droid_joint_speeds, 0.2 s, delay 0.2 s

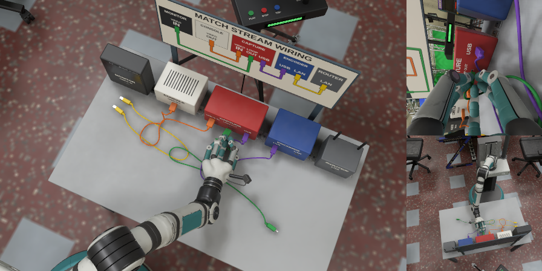R joints 29 58 92 134 54 65, 788 -230 53, 96 14 -23, -27 66 -71, 14, tips 0 -15 147, 15 -5 147, 8 12 147, -8 12 147, -15 -6 147. Torso joints 664. Base. Camera 396 -338 1403, 27 13 -95, 43 -90 0

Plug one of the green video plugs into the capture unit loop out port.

[0.10, 0.13, -0.22, -0.42, 0.15, 0.24, 0.91, 0.000, 0.000, 0.000, 0.000, 0.000, 0.000, 0.000, 0.000, 0.000, 0.000, 0.000, 0.000, 0.000, 0.000, 0.000, 0.000, 0.000, 0.000, 0.00]
